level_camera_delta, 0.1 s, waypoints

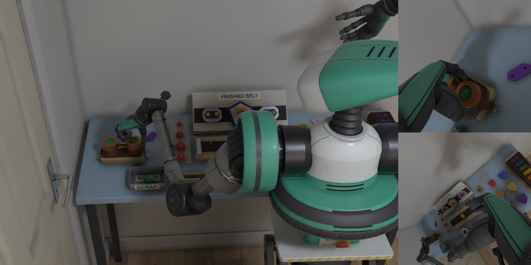R 420 661 1324, -91 41 6, 37 73 58, 96, tips 15 -12 123, 21 106 124, 4 106 125, -13 107 122, -28 104 102. L -222 1100 1324, -1 100 1, 88 1 -47, 63, tips 15 -8 125, 23 -86 126, 6 -85 125, -10 -41 65, -21 -39 59. Base. Camera 1171, 0 63 78, 100 0 0

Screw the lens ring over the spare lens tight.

R500499499501500500500 L499499501500416500498t500497500i500502500m500502500r500500500l500499499 B500499500
